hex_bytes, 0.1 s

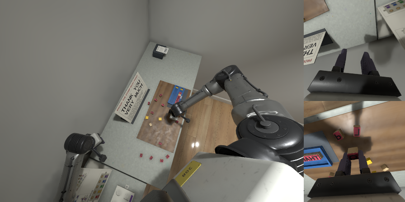R 168 879 214, -1 100 0, -38 0 -92, 23. L -299 667 7, 0 100 0, -77 0 -64, 40. Base. Head -40 69. Camera 965, 0 93 36, 100 0 0

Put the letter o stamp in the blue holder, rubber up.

7C96C27FB7F07D29E8FFF800800800800800800923800800800800800
